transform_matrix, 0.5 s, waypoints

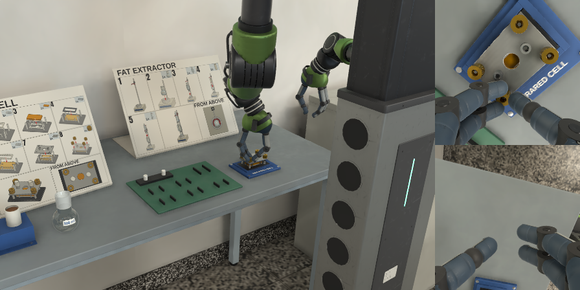R 389 -289 142, 0 0 -100, -95 -32 0, 20, tips 0 -19 146, 12 18 146, -12 18 146. L 359 -17 53, 6 6 -100, -79 -61 -8, 1, tips 0 9 145, 12 -8 146, -12 -10 147. Base. Camera -678 854 681, 75 -53 -40, -57 -82 2
right matrix: 0.320 -0.947 -0.002 0.389 -0.947 -0.320 -0.004 -0.289 0.003 0.003 -1.000 0.142; gripper: 0.020; thumb: 0.000 -0.019 0.146; index: 0.012 0.018 0.146; middle: -0.012 0.018 0.146
left matrix: 0.612 -0.789 0.057 0.359 -0.791 -0.609 0.063 -0.017 -0.015 -0.083 -0.996 0.053; gripper: 0.001; thumb: 0.000 0.009 0.145; index: 0.012 -0.008 0.146; middle: -0.012 -0.010 0.147
base: 0.000 0.000 0.000

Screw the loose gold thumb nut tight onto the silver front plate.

right matrix: 0.320 -0.947 -0.002 0.389 -0.947 -0.320 -0.005 -0.288 0.004 0.004 -1.000 0.143; thumb: 0.000 -0.019 0.145; index: 0.012 0.019 0.147
left matrix: -0.578 -0.812 0.075 0.358 -0.816 0.578 -0.024 -0.011 -0.024 -0.076 -0.997 0.053; gripper: 0.000; thumb: 0.000 0.002 0.143; index: 0.012 -0.002 0.143; middle: -0.012 -0.003 0.144
base: 0.000 0.001 0.001
